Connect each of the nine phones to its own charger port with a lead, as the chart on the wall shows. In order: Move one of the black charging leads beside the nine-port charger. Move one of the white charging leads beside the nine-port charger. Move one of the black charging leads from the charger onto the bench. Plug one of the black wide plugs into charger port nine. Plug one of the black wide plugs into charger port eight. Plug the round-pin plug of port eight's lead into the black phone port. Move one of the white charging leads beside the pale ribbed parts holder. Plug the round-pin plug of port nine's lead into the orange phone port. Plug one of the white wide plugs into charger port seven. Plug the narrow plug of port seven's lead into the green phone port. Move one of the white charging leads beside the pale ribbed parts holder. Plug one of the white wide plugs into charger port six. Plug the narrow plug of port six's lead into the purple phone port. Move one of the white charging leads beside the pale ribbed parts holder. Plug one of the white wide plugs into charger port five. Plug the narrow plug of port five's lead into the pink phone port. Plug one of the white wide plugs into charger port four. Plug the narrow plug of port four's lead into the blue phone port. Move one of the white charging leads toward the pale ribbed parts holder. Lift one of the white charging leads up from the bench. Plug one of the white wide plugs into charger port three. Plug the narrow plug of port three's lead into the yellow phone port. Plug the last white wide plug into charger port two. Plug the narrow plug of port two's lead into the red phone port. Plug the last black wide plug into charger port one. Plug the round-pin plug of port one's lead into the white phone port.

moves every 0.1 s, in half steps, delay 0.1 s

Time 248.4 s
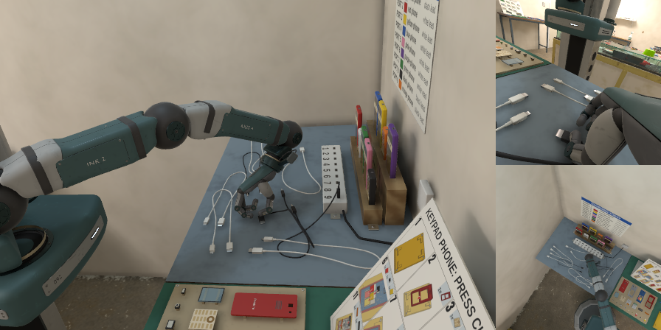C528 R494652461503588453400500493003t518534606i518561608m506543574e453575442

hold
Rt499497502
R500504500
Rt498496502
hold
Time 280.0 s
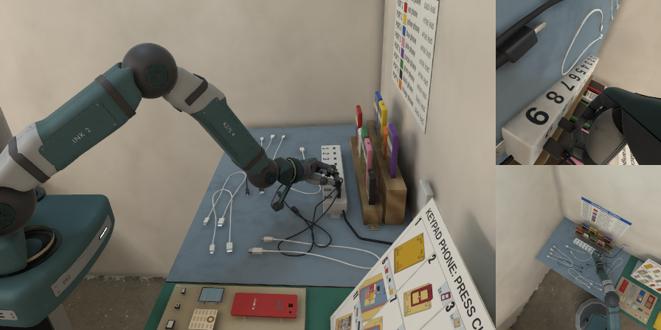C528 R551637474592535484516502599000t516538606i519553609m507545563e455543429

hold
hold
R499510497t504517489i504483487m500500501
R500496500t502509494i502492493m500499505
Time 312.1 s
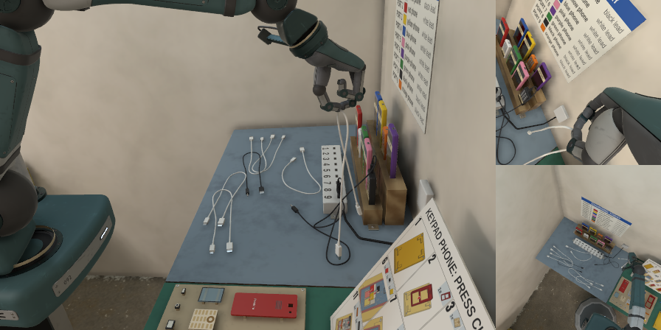C528 R539568416502600491597500526000t518538607i520550607m506545563e424504396

R479502535487476505500
R473502545484468508500
R470502546484468508500
R471504549484466508500
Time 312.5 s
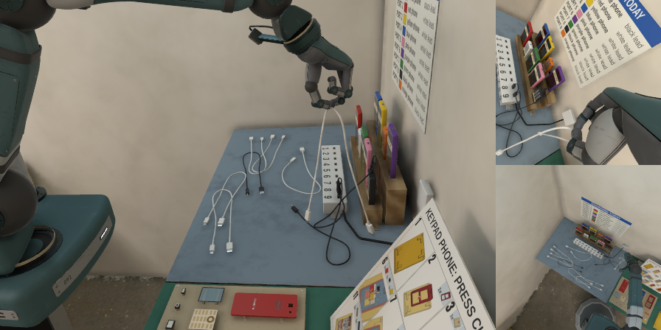C528 R535568422500598483591507542000t518538607i520550607m506545563e424504398

R471504551484466508500
R471504551484466508500
R471504549484466507500
R471504549484464507500
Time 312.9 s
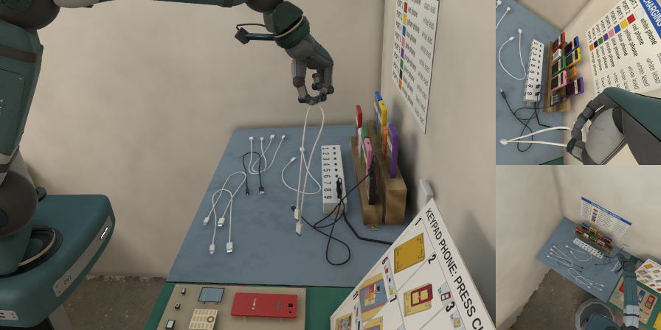C528 R529569432501596471577518561000t518538607i520550607m506545563e424505401

R471504549484464507500
R471504551486466507500
R471502549486466507500
R471502549486466507500
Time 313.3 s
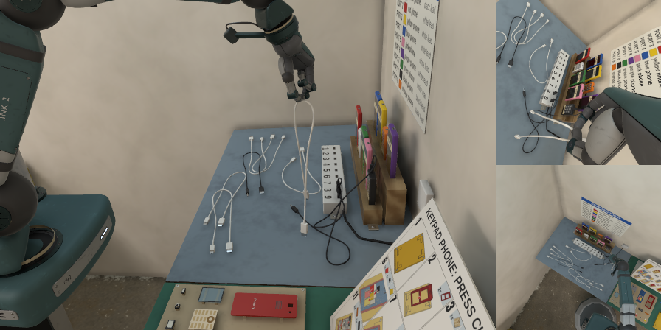C528 R523569441505592462559528576000t518538607i520550607m506545563e424505404

R471504549486464507500
R471504549486464507500
R469504548487464505500
R470502546489464506500
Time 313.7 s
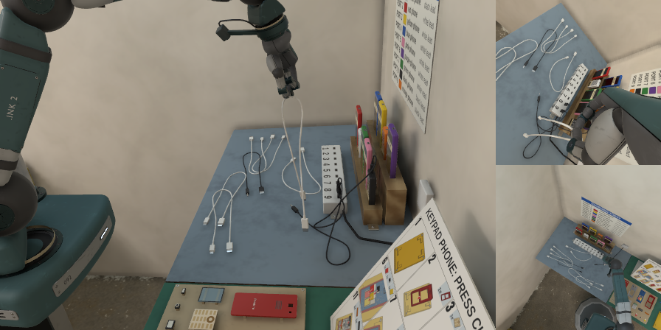C528 R518570450512589455536538585000t518538607i520550607m506545563e425507409

R470504546489464506500
R471504549489464506500
R469504548489464506500
R470504546489464506500
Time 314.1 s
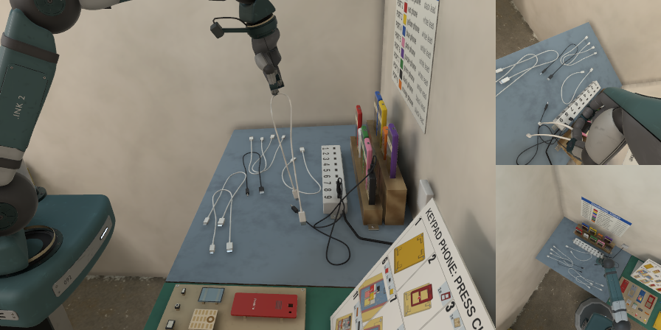C528 R512571460521585452512547588000t518538607i520550607m506545563e426508413

R470504546489464506500
R471506544489464506500
R471504544489464506500
R470506542489464506500
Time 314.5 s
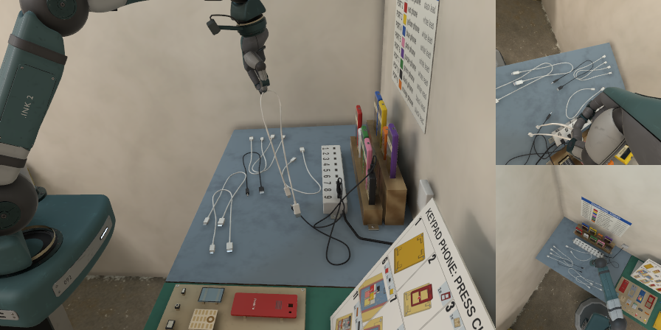C528 R507571469530582452487554583000t518538607i520550607m506545563e427510418

R471510540489464506500
R472518532491464507500
R476524521491466507500
R489530495493480506500
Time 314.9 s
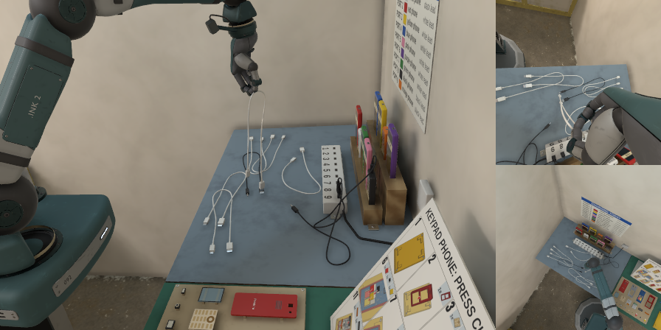C528 R501574476538580455464558573000t518538607i520550607m506545563e427512423

R499534471
R507534457499504502500
R511530453500508500500
R515528448500510500500
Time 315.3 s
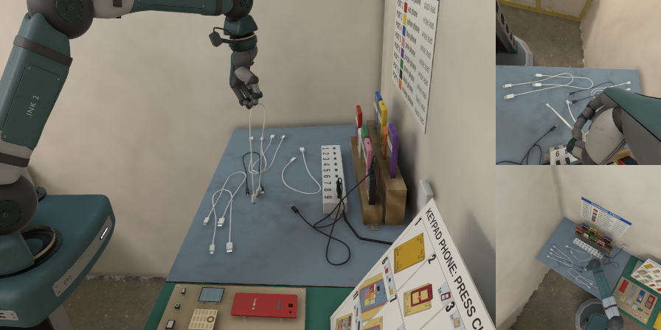C528 R501581470539580454460559570000t518538607i520550607m506545563e427512422

R515528441500512500500
R515526437500514500500
R517524433500514500500
R517524431500514500500
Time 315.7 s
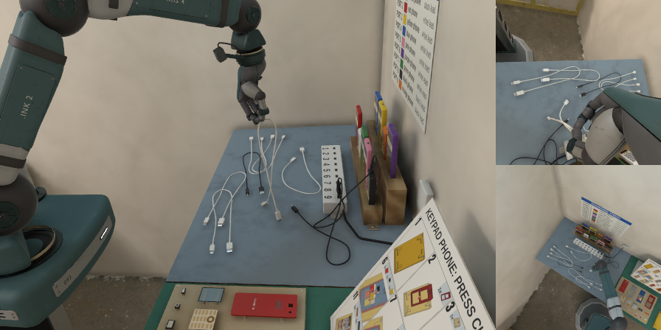C528 R504586460535580451465559573000t518538607i520550607m506545563e427510417

R517526431500514500500
R516530429500516500500
R517536427500516500500
R520544424500516500500
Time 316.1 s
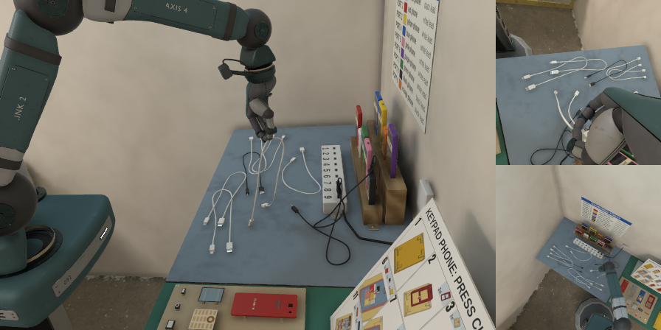C528 R507592446530580448473559576000t518538607i520550607m506545563e428509412

R520550424500516500500
R518554425500516500500
R516558429500516500500
R517562433500516500500
